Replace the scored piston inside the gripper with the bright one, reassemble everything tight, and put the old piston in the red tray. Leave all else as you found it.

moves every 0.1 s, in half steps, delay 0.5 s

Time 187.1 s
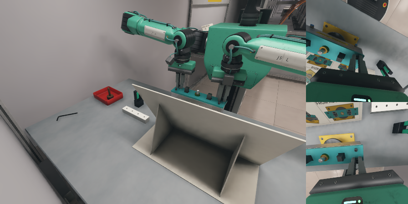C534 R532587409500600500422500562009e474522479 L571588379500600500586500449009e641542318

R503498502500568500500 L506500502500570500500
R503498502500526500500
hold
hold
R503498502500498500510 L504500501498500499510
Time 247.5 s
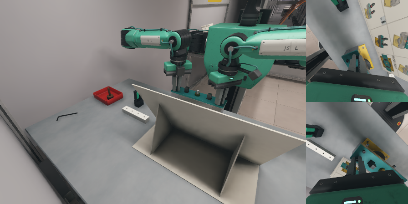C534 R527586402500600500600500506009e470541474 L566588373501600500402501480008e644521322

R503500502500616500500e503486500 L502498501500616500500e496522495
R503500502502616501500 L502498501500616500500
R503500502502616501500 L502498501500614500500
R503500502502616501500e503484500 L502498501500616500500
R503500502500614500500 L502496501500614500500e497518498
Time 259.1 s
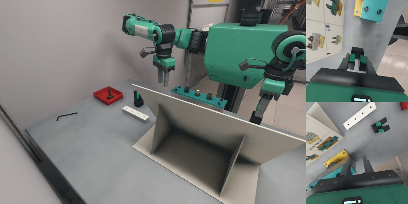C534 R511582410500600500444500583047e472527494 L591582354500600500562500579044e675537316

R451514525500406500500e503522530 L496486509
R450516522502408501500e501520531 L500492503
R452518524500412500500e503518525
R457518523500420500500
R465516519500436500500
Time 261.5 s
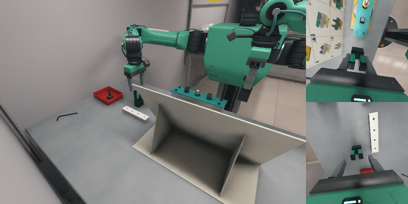C534 R479593424500600500438500421072e472542517 L583564365501600500561500579044e662525318

R503548502
R502540501
R503528500
R503516500e498500496
R503508500e499494492
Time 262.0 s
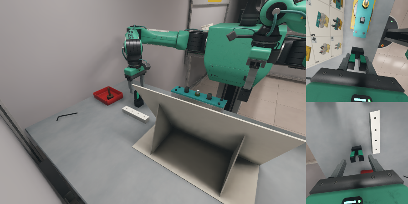C534 R479598424500600500438500422072e472544517 L583564365501600500561500579044e662525318

hold
hold
R503498502
R503498502500500500460
R502498501500500500460
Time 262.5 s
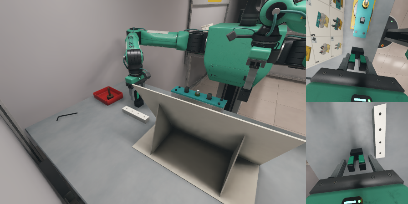C534 R479608424500600500438500422072e472546516 L583564365501600500562500579044e662525318

R503498500500500500460
R503498500500500500460
R504498501500500500490
R502498501500500500490
R502498501500500500490
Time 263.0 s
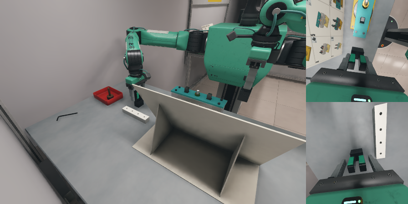C534 R479609425500600500438500422071e472546516 L583564365501600500562500579044e662525318

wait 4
R503490500
R504480501
R506466499
R512456497
R526440489
R541432483
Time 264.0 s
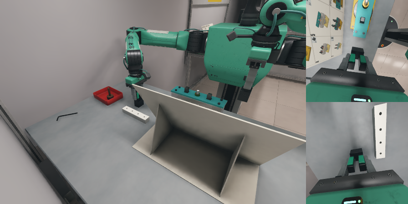C534 R479608424500600500438500422044e472546516 L583564365501600500562500579044e662525318

R555428477
R566428473
R571430469e496460446
R576436470e498456443
R579438469
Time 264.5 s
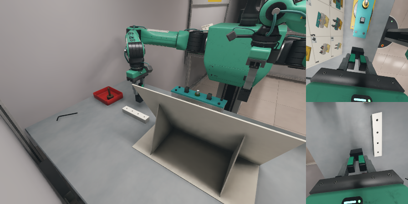C534 R482598423500600500438500422044e472543516 L583564365501600500562500579044e662525318

R580442468
R581446466
R582448465
R584452466e513454427
R585456467e519452426
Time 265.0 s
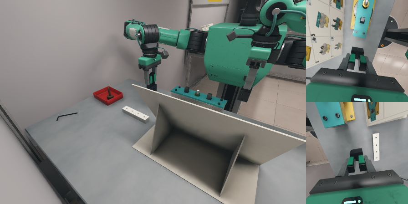C534 R500581416500600500438500422044e471535504 L583564365501600500561500579044e662525318

R584462466e521458426
R580472468e522466429
R565486474
R549498482
R527508491
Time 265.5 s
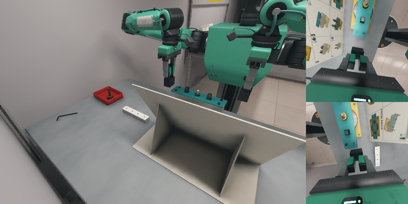C534 R521568406500600501438501422044e473524486 L583564365501600500562500579044e662525318

R512508497
hold
R500500503
hold
hold
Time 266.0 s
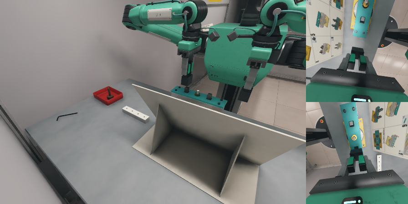C534 R538564399500600501438501421044e478515470 L583564365500600500562500579044e662525318

R502496501
hold
R502500501
R502506501
R502512501
R500514503
R502516504
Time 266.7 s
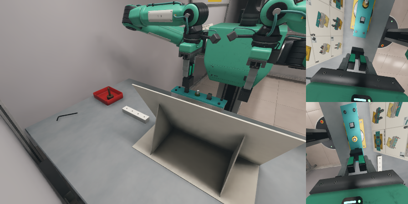C534 R538565399500600501438501422044e478516468 L583564365500600500562500579044e662525318

R503520502
R502522501
R502522501
R502520501497500500500e498506499
R502518501
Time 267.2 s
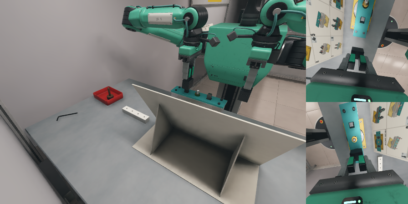C534 R538568399500600501438501422044e477517468 L583564365500600500561500579044e662525318

R502518501
R502518501 L500498500
R502514501
R502506501
R502500501
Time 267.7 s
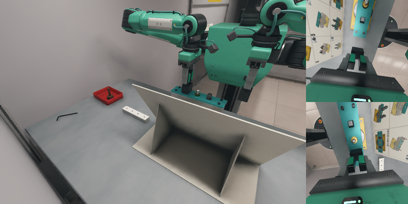C534 R538574399500600500438500422044e477520468 L583564365500600500562500579044e662525318

R502494501
R502492501
hold
hold
R503494502500500500528
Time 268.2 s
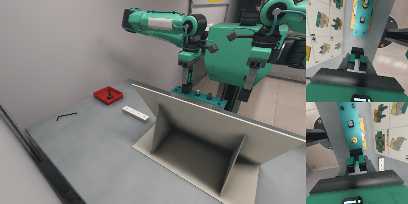C534 R538574399500600500438500422044e477519468 L583564365501600500562500579044e662525318

hold
hold
hold
R502494501
R502488501
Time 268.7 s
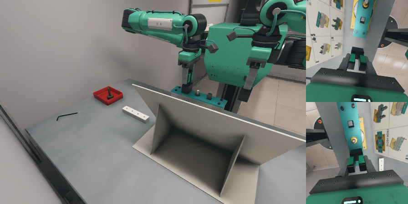C534 R538574399500600500438500422044e477520468 L583564365501600500561500579044e662525318

R502478501 L498496506
R502466501 L492496511
R500452503 L477494520
R500442503e509474504 L465492529
R490440510e507476518 L454492538
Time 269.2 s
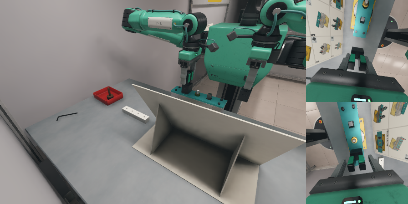C534 R538572399500600500438500422072e477519468 L583564365500600500562500579044e662525318

R471446525e498488539 L444492548
R451456541500500500538e488502559 L438494551
R438466551 L438498551
R434474557 L447506543
R432480556 L463512532
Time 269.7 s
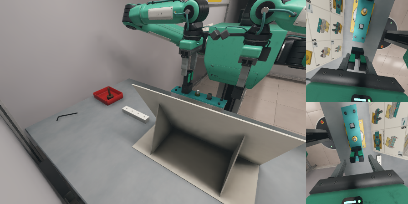C534 R538561399500600500438500422072e478515469 L577563369501600500561500579044e655524319

R438482551 L478512519500500503500
R449486544e495518559 L493510510
R465490533 L500504503
R476492522
R487494513
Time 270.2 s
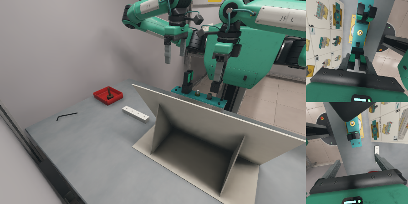C534 R523552411501600500438500422110e475516485 L562564381501600500562500579044e636521325

hold
R502498501
hold
hold
L503504502
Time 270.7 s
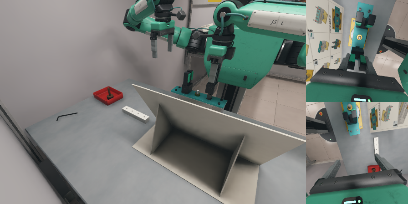C534 R512549420501600500438500422110e474521499 L560566383500600500562500579044e633522326

L503512502
L503516500
L503516500e502506497
L503518500
L504520501
L503520500
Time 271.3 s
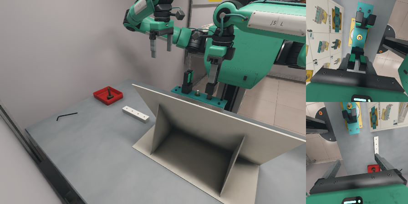C534 R511549420500600500438500422110e474521500 L560567383500600500562500579044e632522326

L503522500
L503520500
L504518501
L503518500
hold
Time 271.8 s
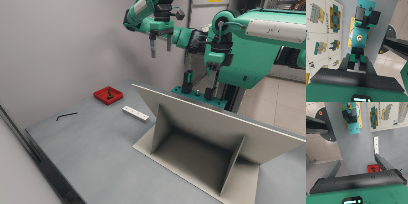C534 R511549420500600500438500422110e474521500 L560573383500600500562500579044e632524325

L503510500
L503504500
L504498501
L504492501500500500500
hold
hold
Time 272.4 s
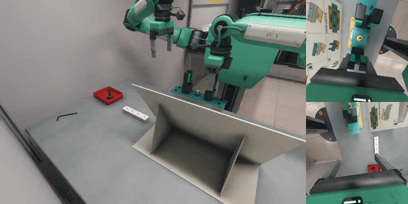C534 R512549420500600500438500422110e474521500 L560575383500600500562500579044e632526324

hold
R503498502
L503494500500500500528
hold
hold
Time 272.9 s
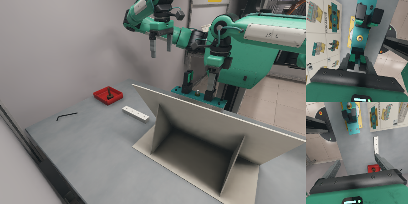C534 R511549420500600500438500422110e474521500 L560575383501600500562499579044e632526325

hold
hold
hold
hold
L502492501
L503484502
